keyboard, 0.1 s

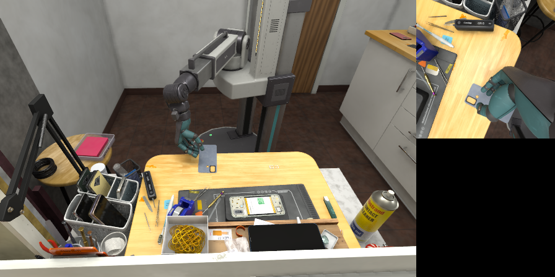R -40 612 652, 73 59 -33, -62 78 2, 25, tips 15 27 122, 21 67 123, 4 68 123, -13 68 119, -27 70 108. Camera 683, 0 64 76, 100 0 0

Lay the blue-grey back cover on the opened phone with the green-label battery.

> a6 w15 i1 q5 l5
